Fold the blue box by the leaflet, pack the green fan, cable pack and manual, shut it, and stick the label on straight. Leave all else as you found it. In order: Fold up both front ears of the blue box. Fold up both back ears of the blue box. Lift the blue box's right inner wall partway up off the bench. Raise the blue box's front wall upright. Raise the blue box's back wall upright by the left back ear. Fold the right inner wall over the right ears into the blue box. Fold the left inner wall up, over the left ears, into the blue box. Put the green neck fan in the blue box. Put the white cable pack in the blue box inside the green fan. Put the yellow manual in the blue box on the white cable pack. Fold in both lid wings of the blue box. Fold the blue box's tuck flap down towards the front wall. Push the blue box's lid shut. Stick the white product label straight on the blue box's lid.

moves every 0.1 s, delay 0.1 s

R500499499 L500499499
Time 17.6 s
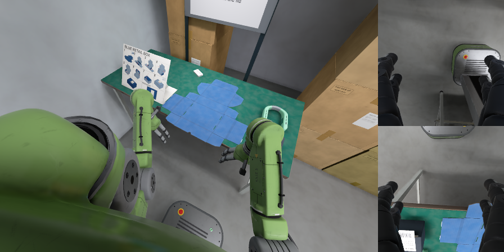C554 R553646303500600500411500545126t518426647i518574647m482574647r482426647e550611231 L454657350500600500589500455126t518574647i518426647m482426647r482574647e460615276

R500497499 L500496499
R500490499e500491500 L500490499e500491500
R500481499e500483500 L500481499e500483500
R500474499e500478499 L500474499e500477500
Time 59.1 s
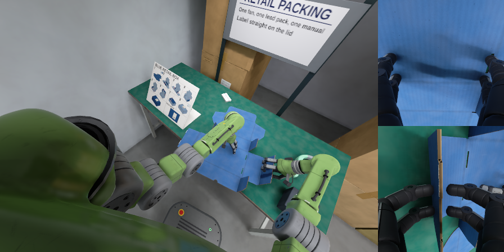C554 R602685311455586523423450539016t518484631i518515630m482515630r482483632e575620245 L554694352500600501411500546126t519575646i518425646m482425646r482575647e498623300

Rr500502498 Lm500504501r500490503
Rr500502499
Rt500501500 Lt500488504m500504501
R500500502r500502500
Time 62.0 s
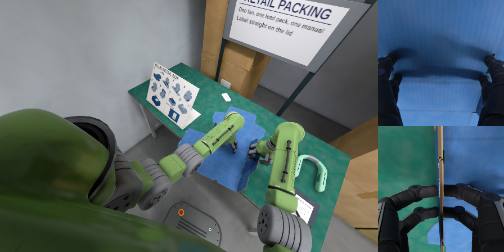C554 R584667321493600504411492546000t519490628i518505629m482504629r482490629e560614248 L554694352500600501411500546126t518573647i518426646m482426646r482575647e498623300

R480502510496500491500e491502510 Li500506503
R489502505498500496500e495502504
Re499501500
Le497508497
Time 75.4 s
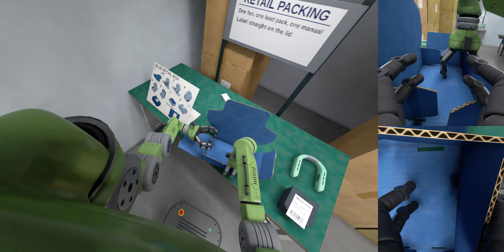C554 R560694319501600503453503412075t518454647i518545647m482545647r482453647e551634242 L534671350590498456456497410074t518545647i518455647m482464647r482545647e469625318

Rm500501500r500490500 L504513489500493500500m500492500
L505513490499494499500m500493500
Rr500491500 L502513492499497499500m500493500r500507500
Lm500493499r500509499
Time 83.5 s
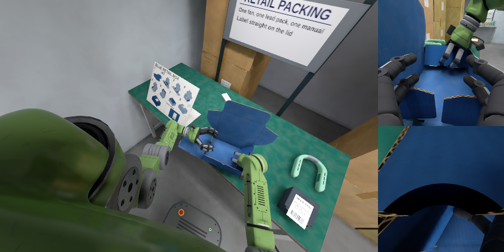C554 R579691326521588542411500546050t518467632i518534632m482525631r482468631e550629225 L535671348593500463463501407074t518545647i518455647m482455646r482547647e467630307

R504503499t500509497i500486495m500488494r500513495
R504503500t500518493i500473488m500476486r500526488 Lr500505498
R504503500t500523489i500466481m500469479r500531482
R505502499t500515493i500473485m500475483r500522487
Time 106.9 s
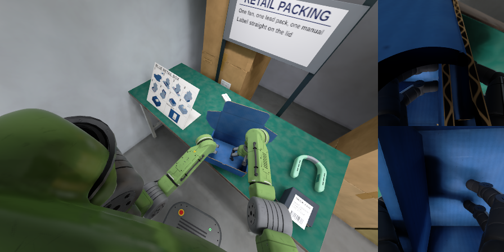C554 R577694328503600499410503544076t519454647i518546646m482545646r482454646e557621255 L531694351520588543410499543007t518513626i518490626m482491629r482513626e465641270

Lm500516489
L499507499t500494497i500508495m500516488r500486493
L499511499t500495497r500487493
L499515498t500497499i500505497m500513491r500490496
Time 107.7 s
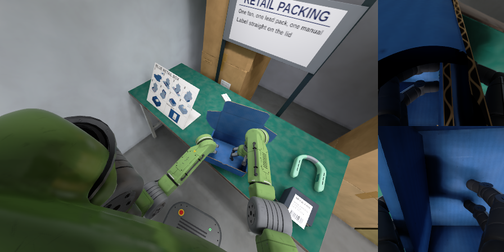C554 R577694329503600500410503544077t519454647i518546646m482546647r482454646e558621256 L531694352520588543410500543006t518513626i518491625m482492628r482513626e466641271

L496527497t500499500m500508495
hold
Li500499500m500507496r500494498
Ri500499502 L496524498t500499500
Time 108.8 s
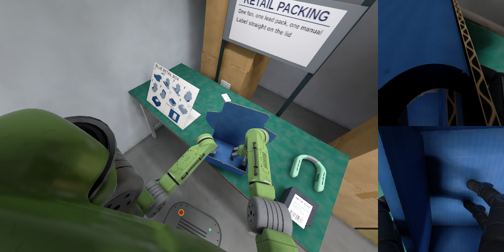C554 R577694329503600500410503544077t519454647i518547647m482545647r482454646e557621256 L531695352518590540410499543008t518514627i518491625m482492628r482514627e466641272

Rm500499500
hold
L500501500
hold
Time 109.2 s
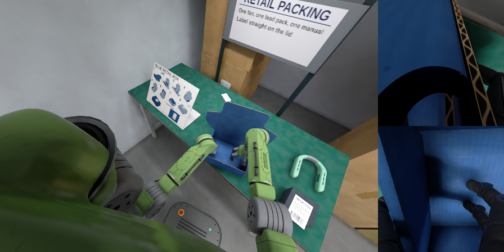C554 R577693328503600499410503544077t519454647i518546646m482545646r482454646e557621255 L531695351519589541410499543008t518514627i518491625m482492628r482513627e465641270

R501507495
R502500495497499496500 L499500501
R506498496i500498502m500500501 L503499501
R511498498m500501500 L510499501
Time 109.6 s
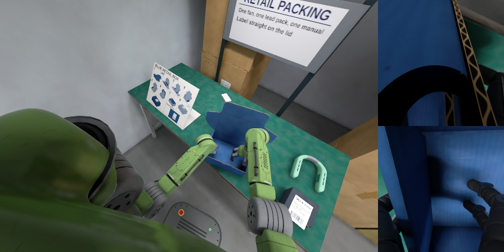C554 R577693327504600498410504543078t519454647i518548647m482545647r482454646e557621254 L530695350519589541410499543008t518514627i518491625m482492628r482513628e464641269

R516499499i500496501 L517500501
R519500500 L519500501
R519501501i500497500 L519500500
R518501500i500497499 L518500500
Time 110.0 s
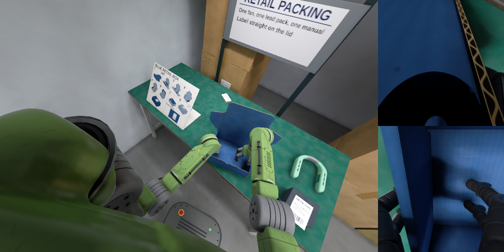C554 R584692327505600497410506543077t519454647i518546648m482546647r482454646e559621255 L537695351520589542410500544008t518515627i518491625m482492628r482513628e468640272

R512501500 L513500500
Ri500498499
Ri500499499
R500500499
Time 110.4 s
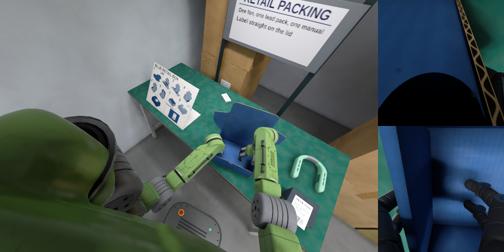C554 R588693327506600497410506543074t519454647i518544647m482546647r482454646e560620256 L541695351520589541410500544008t518515627i518491625m482492628r482513628e470640274

R500500499i500502500
hold
Ri500502500
R499501500 L498500499m500507495
hold
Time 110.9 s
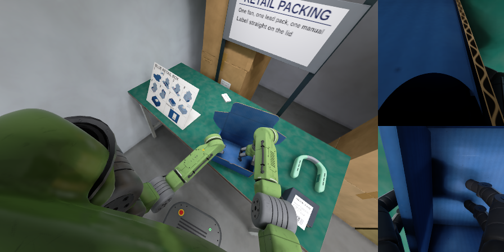C554 R588693327506600497410507543076t519454647i518545647m482546646r482454646e560620256 L541695351520589542410500544008t518515627i518491625m482492628r482513628e471640274

hold
hold
R498499497500501500500 L498498500t500499500m500505497r500496498
R497496496500502500500 L498496500501501499500t500499500m500501499r500499499
R497491496500502500500 L498494500501502499500t500501500i500499500m500499500r500501500
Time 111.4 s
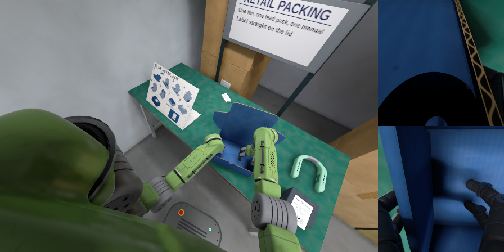C554 R588693327506600497410506543076t519454647i518546647m482546646r482454646e560620256 L540695351520589542410500544008t518515627i518491625m482492628r482513628e470640273

R497485496 L498491499t500502500i500498500m500498500r500502500
R498475496501501501500 L497482497500501500500t500503500i500497500m500498500r500502500
R499466495501500502500 L496470494498500501500t500503500i500497500m500498500r500503500
R499459494502500503500 L496457491494500503500t500507501i500492502m500490501r500507501
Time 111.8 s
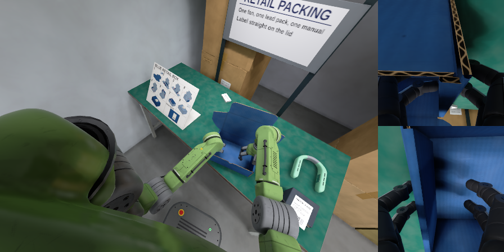C554 R587685325505600498411505545076t519454647i518546647m482546647r482454646e559619254 L539689350521589541411500545012t518517628i518489625m482489629r482516628e469640273

R499458494501500503500 L495451489491500504500t500511502i500485504m500483501r500513502
R500462494501500503500 L495452490491500505500t500515505i500480508m500479505r500518508
R500470496 L495461492491500505500t500515510i500478515m500478512r500518514
R499483497500500502500 L497477495t500517516i500480517m500483515r500520516
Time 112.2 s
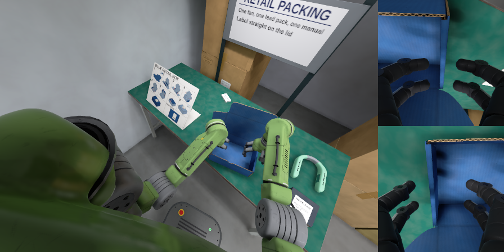C554 R586669324501600501411501545076t519454647i518546647m482546647r482454646e560613251 L537670346516594531411500545041t518530631i518473631m482472632r482530633e472635276

Li500486512m500488511r500513511
L499499499499500501500i500492506m500492506
Lt500502502
hold
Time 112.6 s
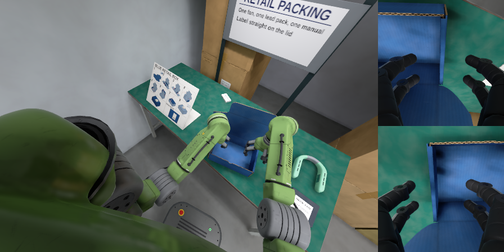C554 R586666323500600500411500545076t519454647i518546647m482546647r482454646e560611251 L537666346514595528411500545073t518544646i518455646m482456646r482546647e475632278

Lt500501500m500499501
Lt500502500
hold
Lt500501500
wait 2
Lt500501500i500499500m500499500r500501500
Lt500508502i500492502m500492501r500508501
Lt500517503i500482502m500482502r500518502
Lt500522501i500476500m500476500r500524500
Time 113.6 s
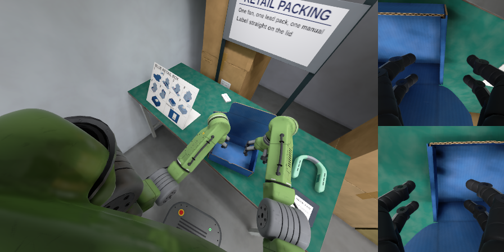C554 R586666323500600500411500545076t519454647i518546647m482546647r482454646e560611251 L537666346514595528411500545077t518547646i518454646m482454647r482546647e475632278

Lt500519499i500480499m500479499r500521499
Lt500513497i500488498m500488498r500512498
Lt500507498
Lt500502499
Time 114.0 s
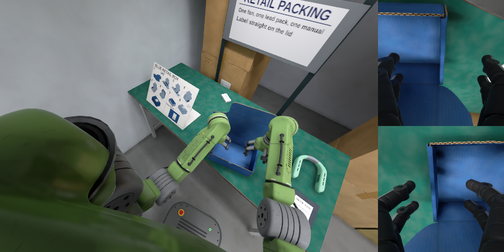C554 R586666323500600500411500545076t519454647i518546647m482546647r482454646e560611251 L537666346514595528411500545126t518572647i518427647m482427647r482573647e475632278

hold
Rt500499500i500502500m500501500r500499500
Rt500492502i500508502m500508502r500492502
Rt500484502i500518502m500518502r500482502
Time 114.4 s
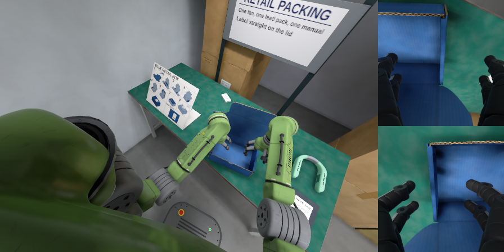C554 R586666323500600500411500545077t519453647i518546647m482547647r482453646e560611251 L537666346514595528411500545126t518574646i518426646m482426647r482574647e475632278

Rt500476500i500524500m500524500r500476500
Rt500483499i500520498m500520498r500480498
Rt500488498i500512498m500512498r500488498
Rt500494499
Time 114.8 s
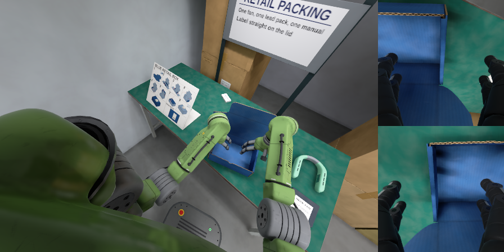C554 R586666323500600500411500545125t519430648i518571647m482571647r482429647e560611251 L537666346514595528411500545126t518574646i518426646m482426647r482574647e475632278

Rt500497499
hold
R507499498500501500500t500511500i500494500m500494500r500507500 L492499501499499500500t500493500i500506500m500506500r500494500
R520501495500502500500t500513500i500488500m500488500r500512500 L479498504498498501500t500488500i500512500m500511500r500489500
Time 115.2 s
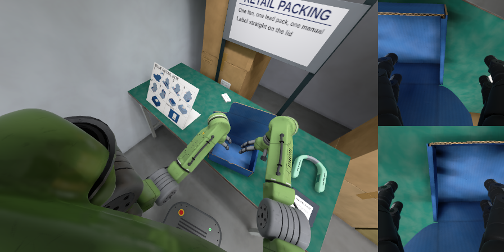C554 R586666323500600500411500545126t519426647i518574647m482574647r482426646e560611251 L537666346514595528411500545126t518574646i518426646m482426647r482574647e475632278

R536503491500503500500t500512500i500488500m500488500r500512500 L464497509496497502500t500488500i500512500m500512500r500488500
R549505487500504500500t500508500i500489500m500489500r500511500 L451497512495495502500t500490500i500511500m500511500r500489500
R557506486500504499500t500506500i500489500m500489500r500512500 L443495514494494502500t500494500i500511500m500511500r500489500
R559506485500504499500i500489500m500489500r500512500 L440495514493494502500t500495500i500512500m500511500r500489500
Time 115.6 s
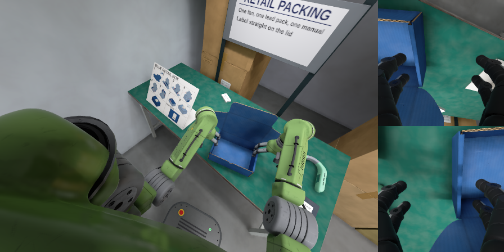C554 R603668319499600500413499549103t519441647i518560647m482560647r482441647e565611252 L521665350511597523408501540103t518559647i518441647m482440647r482560647e471631278

R560506485500504499500t500504500i500489500m500489500r500512500 L439495515493494503500t500496500i500510500m500510500r500490500
R561506485500505499500t500506500i500490500m500490500r500505500 L439496515493494504500t500494500i500504500m500504500r500496500
R561506485500505499500t500507500i500496500m500496500r500505500 L439495515493494503500t500493500i500503500m500504500r500496500
R561506485500505499500t500508500i500496500m500495500r500504500 L439495515493493503500t500499500i500507500m500506500r500493500
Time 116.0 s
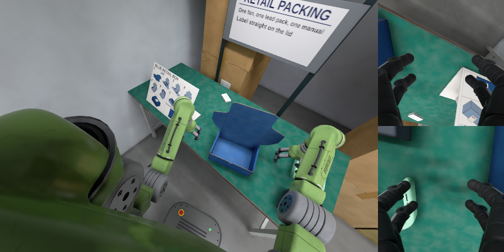C554 R624670314499600500416499554086t519446647i518548647m482549647r482452647e576611254 L499664355507599515406502533088t518554647i518451647m482450647r482550647e467629279

R561506485501505499500t500499500m500498500r500502500 L439495515493493503500t500487500i500526497m500526497r500474497
R560505485501505499500t500506500i500483499m500483499r500516499 L440495515494494504500t500499500i500499500m500501500r500500499
R554504487500504499500t500500499i500499500m500499500r500501500 L446495513495495503500t500498500i500494500m500495500r500506500
R544503489500503498500t500505500 L455496510495495503500
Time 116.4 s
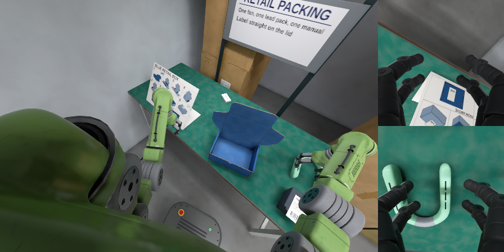C554 R649673308499600500420499560076t519451647i518543647m482543647r482457647e592607257 L474662361503600505403502525063t518545647i518466646m482465646r482535646e463624286

R529502492500502498500i500507500 L470498506
R512501496 L485498503
R502499499
hold
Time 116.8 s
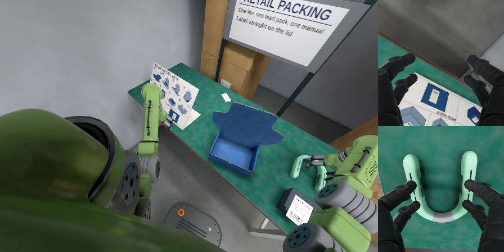C554 R663674305499600500422500562072t519456647i518544647m482544647r482456647e601602259 L460661364501600500402500521079t518548647i518453647m482453647r482548647e460622290

hold
hold
hold
R499499500 Le500490500
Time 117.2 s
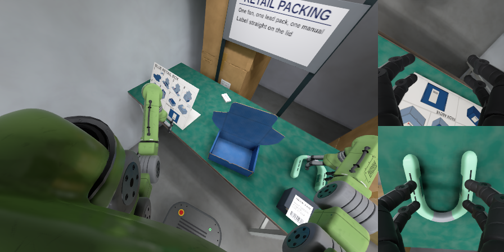C554 R663674305500600500422500562072t519456647i518544647m482544647r482456647e601603259 L461661364500600501402500521079t518548647i518453647m482452647r482548647e460622290

Le500490500
hold
L499500499500500500500
hold
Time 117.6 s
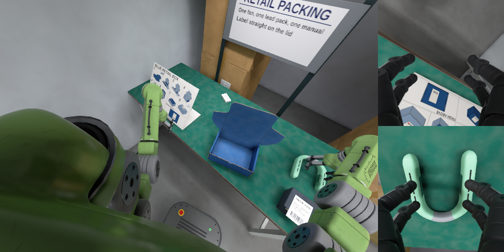C554 R663674305500600500422500562072t519456647i518544647m482544647r482456647e601603259 L461661364500600501402500520079t518548647i518453647m482452647r482548647e460620290

B500499500
B500491500
B501478499
B501467499
B501467499
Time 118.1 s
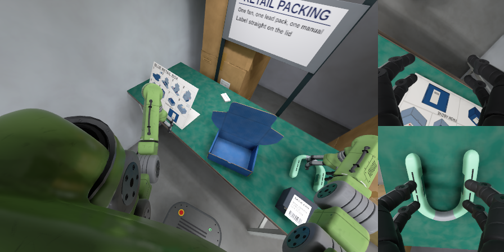C555 R664673305501600499422501562072t519456647i518544647m482544647r482456647e603603258 L462662364501600500402501520079t518548647i518453647m482452647r482548647e463620289

B500477499
hold
hold
hold
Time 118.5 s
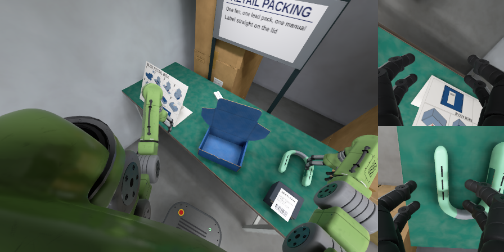C554 R661676306499600500422499562072t519456647i518544647m482544647r482456647e596603261 L459660365499600501402499521079t518548647i518453647m482452647r482548647e456620292

hold
hold
hold
hold
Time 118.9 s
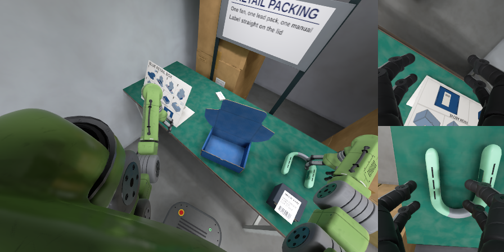C555 R664673305501600499422501562072t519456647i518544647m482544647r482456647e603603258 L462662364501600500402501520080t518548647i518453647m482452647r482548647e463620289

hold
hold
hold
R500511500500498499500t500502500i500498500m500498500r500502500
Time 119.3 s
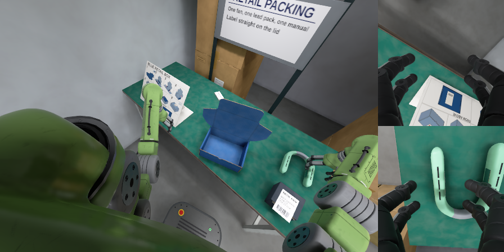C554 R662675305500600500422500562072t519456647i518544647m482544647r482456647e600603260 L460661365500600501402500520079t518548647i518453647m482452647r482548647e459620290

R504526499500497500500t500504500i500495500m500495500r500505500
R505534498500497500500t500504500
R503534499t500505500i500495500m500495500r500505500
R500528499t500505500i500495500m500495500r500505500
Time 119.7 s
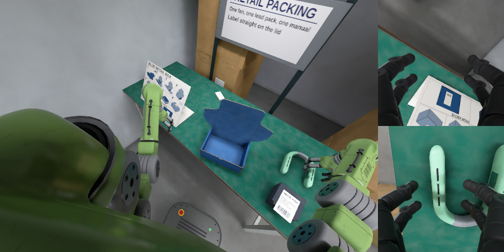C554 R664681305500600500420500560067t519458647i518541647m482541647r482459647e604604260 L461661364500600500402500520080t518548647i518453647m482452647r482548647e461620290

R499518500t500505500i500495500m500495500r500505500
R498508499t500505500i500495500m500495500r500505500
Rt500505500i500495500m500495500r500505500
Rt500506500i500495500m500495500r500505500
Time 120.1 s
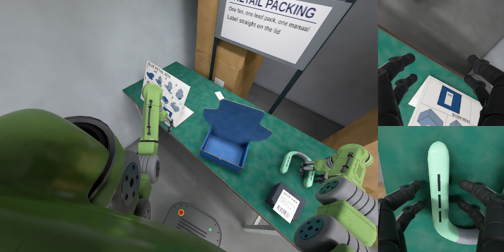C554 R664692305500600500419500559055t519465647i518535647m482535647r482465647e605605262 L461661364500600500402500520080t518548647i518453647m482452647r482548647e460620290

Rt500506500i500495500m500495500r500505500
Rt500506500i500495500m500495500r500505500
Rt500506500i500495500m500494500r500505500
Rt500506500i500495500m500494500r500505500
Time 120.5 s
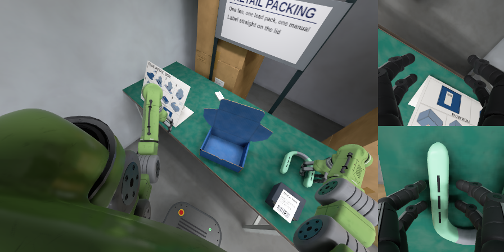C554 R664692305500600500419500559044t519471647i518531647m482531647r482469647e605605262 L461661364500600500402500520080t518548647i518453647m482452647r482548647e460620290

Rt500506500i500495500m500494500r500505500
Rt500506500i500495500m500494500r500505500
Rt500506500i500495500m500494500r500505500
Rt500501499i500495500m500494500r500505500
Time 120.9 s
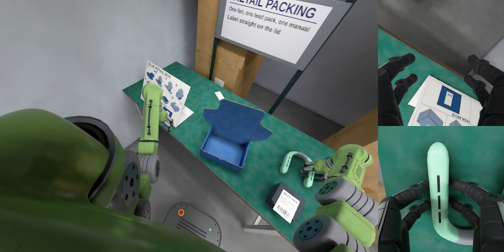C554 R664692305500600500419500559032t519478647i518525647m482524647r482475647e605605261 L461661364500600500402500520080t518548647i518453647m482452647r482548647e460620290

Ri500495500m500494500r500505500
Ri500495500m500499500r500505500
Ri500494500r500501500
Rt500507498i500490496m500489496r500510496
